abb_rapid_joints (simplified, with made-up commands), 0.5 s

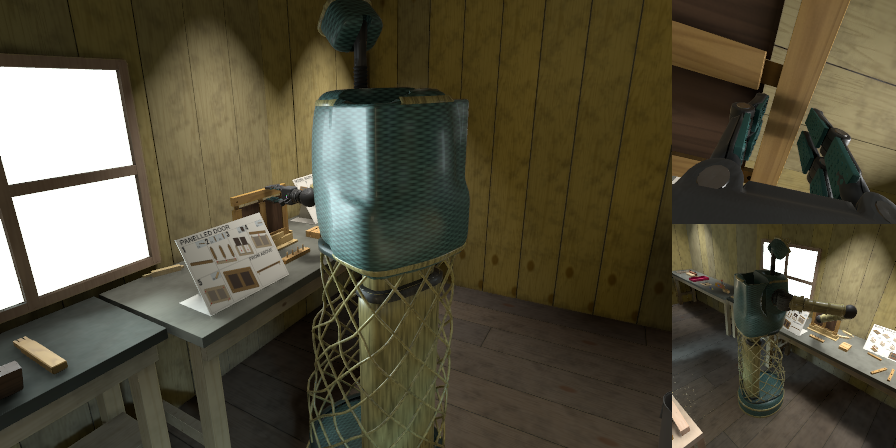R joints 90 36 54 115 -32 66 35, 803 -20 298, 93 37 -1, 1 0 100, 47. Torso joints 818. Base. Camera -1017 829 738, 79 -53 -29, -57 -82 -4
MoveAbsJ [89.9,35.9,54.5,114.7,-32.4,66.0,35.1], v10, fine, tool0;
g_MoveTo 46.9;
Set_torso [818.4];
Set_base [0.0,0.0,0.0];

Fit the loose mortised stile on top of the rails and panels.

MoveAbsJ [98.6,34.5,53.9,121.7,-7.3,65.2,23.8], v80, fine, tool0;
g_MoveTo 5.1;
